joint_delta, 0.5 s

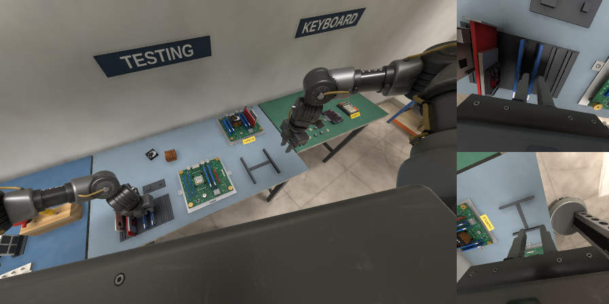R joints 97 50 -115 117 -70 -5 58, 442 -339 268, 0 0 -100, -99 -13 0, 28. L joints 56 49 -103 106 -57 -32 -28, 355 324 57, 0 0 -100, 21 -98 0, 18. Torso joints 931. Base. Camera 119 -14 813, 53 -11 -84, -20 -98 0

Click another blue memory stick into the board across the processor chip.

R500500500501500500501500 L479482497459527503468500 B500500500
